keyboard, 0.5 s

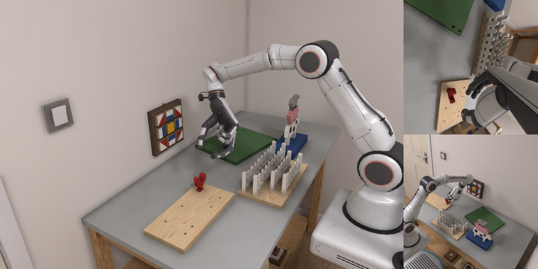R 7 522 1010, -50 56 -66, 79 61 -8, 41, tips 21 35 177, 33 98 178, 9 98 178, -14 57 94, -30 55 85. Base. Camera 1453, -2 41 91, 100 4 0

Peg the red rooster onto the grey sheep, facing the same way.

> a19 f19 s16 k2 e12 l16 x1
